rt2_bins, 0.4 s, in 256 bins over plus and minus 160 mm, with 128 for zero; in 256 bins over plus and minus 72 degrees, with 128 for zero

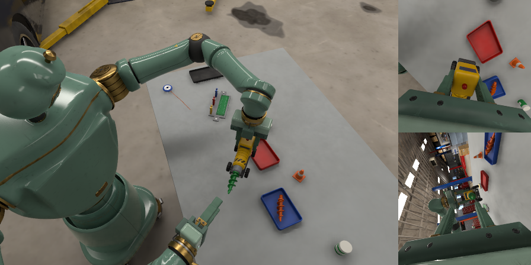R 578 70 169, 15 99 -8, -6 -7 -100, 47. L 569 315 139, 1 -7 -100, 99 11 0, 45. Camera 670 -154 825, -30 51 -80, 88 48 -3

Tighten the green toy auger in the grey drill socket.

0 128 128 128 128 128 128 145 92 134 109 132 128 155 175
